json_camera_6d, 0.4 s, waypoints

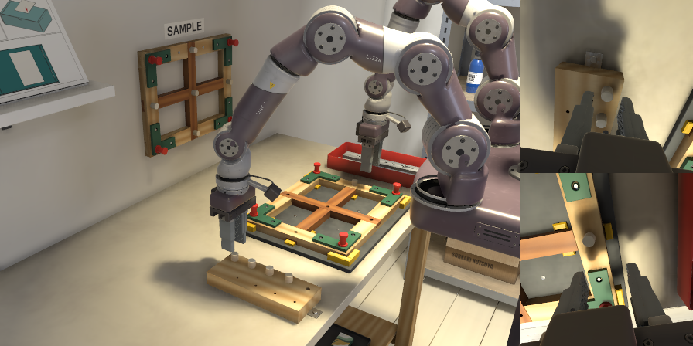R 303 -24 1455, -2 92 40, 56 -33 76, 46. L -55 143 1116, -1 91 40, 56 -33 76, 30. Base. Camera 647, 2 -91 -40
{"right": {"position": [0.303, -0.024, 1.455], "rotation": [-0.829, -0.238, 0.507, 0.560, -0.325, 0.762], "gripper": 0.046}, "left": {"position": [-0.055, 0.143, 1.116], "rotation": [-0.826, -0.234, 0.512, 0.563, -0.330, 0.758], "gripper": 0.030}, "base": [0.000, 0.000, 0.000]}

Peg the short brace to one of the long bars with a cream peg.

{"right": {"position": [0.303, -0.024, 1.455], "rotation": [-0.829, -0.238, 0.507, 0.560, -0.325, 0.762], "gripper": 0.046}, "left": {"position": [-0.054, 0.171, 1.129], "rotation": [-0.826, -0.234, 0.512, 0.563, -0.329, 0.758], "gripper": 0.030}, "base": [0.000, 0.000, 0.000]}
